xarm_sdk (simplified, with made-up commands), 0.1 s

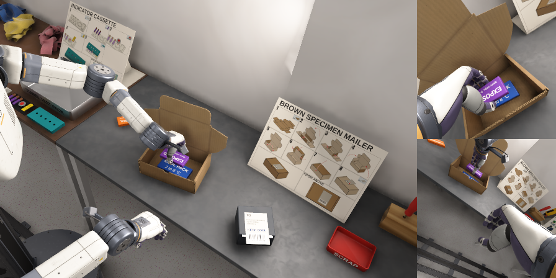R 444 -328 183, -1 0 -100, 76 65 0, 30, tips 15 24 124, 21 69 125, 4 70 125, -12 70 121, -28 72 110. L 609 19 100, 0 1 -100, -69 -72 0, 45, tips 15 -16 125, 21 -76 126, 4 -76 125, -13 -76 122, -27 -73 109. Base. Camera 428 -836 1134, 23 64 -73, 96 -27 6
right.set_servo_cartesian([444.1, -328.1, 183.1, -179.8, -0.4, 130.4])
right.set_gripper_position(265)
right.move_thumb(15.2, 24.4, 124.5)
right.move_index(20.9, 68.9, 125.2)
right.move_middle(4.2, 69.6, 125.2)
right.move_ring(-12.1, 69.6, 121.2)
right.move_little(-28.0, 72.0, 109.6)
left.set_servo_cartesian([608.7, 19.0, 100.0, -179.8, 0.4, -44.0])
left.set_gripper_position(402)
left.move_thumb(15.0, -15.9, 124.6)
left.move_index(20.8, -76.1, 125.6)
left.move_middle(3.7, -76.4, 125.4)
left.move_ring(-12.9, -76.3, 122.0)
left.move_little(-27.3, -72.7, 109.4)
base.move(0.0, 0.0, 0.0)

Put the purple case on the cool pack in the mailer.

right.set_servo_cartesian([444.3, -328.0, 183.1, -179.8, -0.4, 130.4])
right.move_thumb(15.5, 24.4, 124.6)
right.move_index(20.9, 69.0, 125.2)
right.move_little(-27.9, 72.0, 109.6)
left.set_servo_cartesian([612.8, 23.9, 55.0, -179.8, 0.3, -44.0])
left.set_gripper_position(268)
left.move_thumb(15.5, -30.8, 122.6)
left.move_index(21.3, -68.8, 124.6)
left.move_middle(4.0, -71.9, 124.3)
left.move_ring(-12.7, -74.1, 121.7)
left.move_little(-27.2, -72.6, 109.4)
base.move(-0.1, 0.1, 0.0)
